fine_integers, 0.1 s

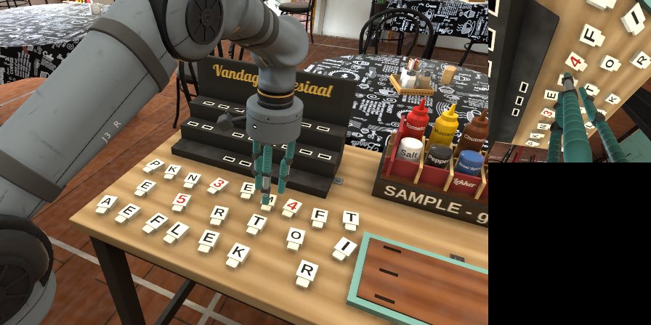R 674 -63 48, -1 0 -100, -34 -94 0, 41. Base. Camera 153 -252 511, 74 35 -58, 43 -90 1
67412,-6278,4787,-30925,5375,204,4069,0,0,0

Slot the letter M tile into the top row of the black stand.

67387,-6244,4639,-30881,5546,105,4069,3,-4,0
